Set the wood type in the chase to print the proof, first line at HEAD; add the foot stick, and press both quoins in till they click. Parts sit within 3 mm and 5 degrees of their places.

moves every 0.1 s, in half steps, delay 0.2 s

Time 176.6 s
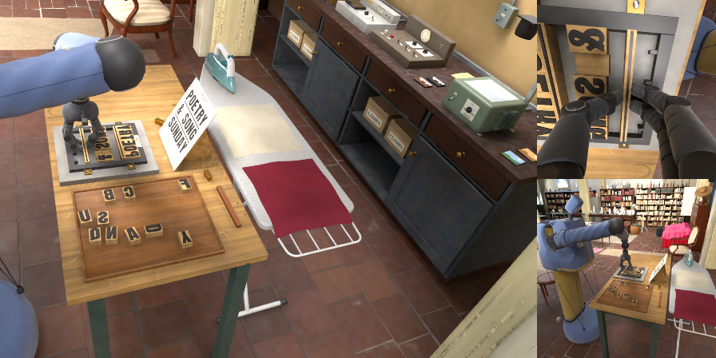C540 R387756561499600501409500459008t500484676i515515678m485515678e441626476

Rt500499500i500501500m500501500
Rt500498500i500502500m500502500
Rt500497500i500503500m500503500
Rt500497500i500503500m500503500
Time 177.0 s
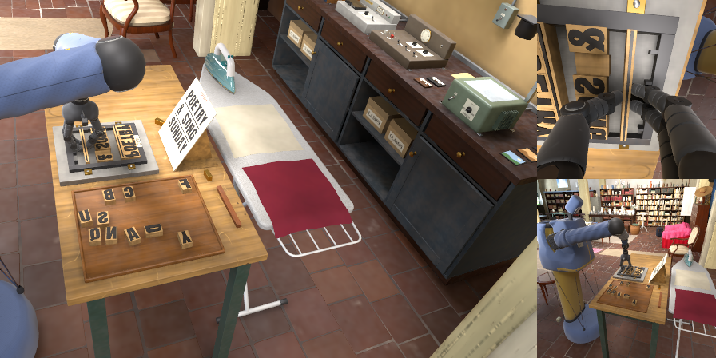C540 R387756561499600501409500459011t500482677i515516678m485516678e441627477

Rt500497500
hold
R497496500
R497492500
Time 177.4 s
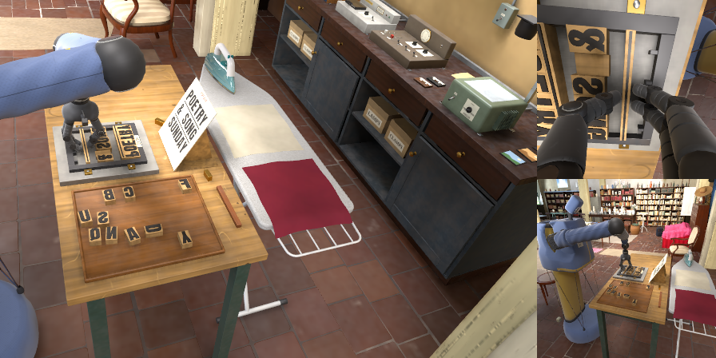C540 R387756561499600501409500459017t500479677i515519678m485519678e441627477

R498488501
R497482502
R496478501m500501500
R497480500
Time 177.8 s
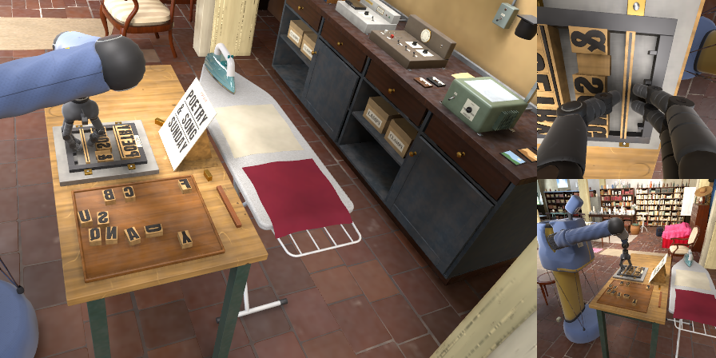C540 R387754561499600501409500459018t500479677i515519678m485519678e440625476

R498484501
hold
R497496502
hold
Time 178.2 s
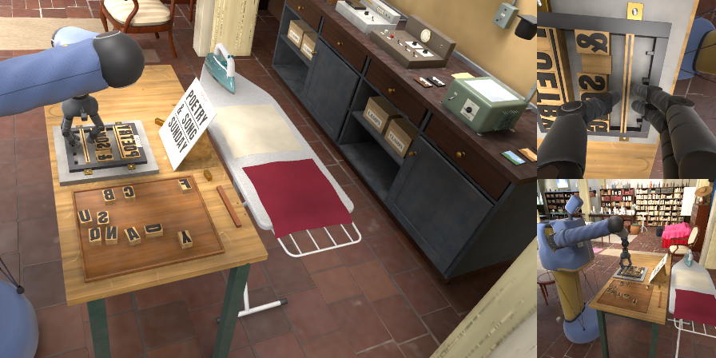C540 R388751561499600501409500459018t500479677i515519678m485520678e440623475

hold
R498496501503500493500t500496500i500504500m500503500
R498494501505500487500t500488500i500513500m500512500
R500494503508500480500t500482500i500518500m500518500e482474523
R503494505512502472500i500515500
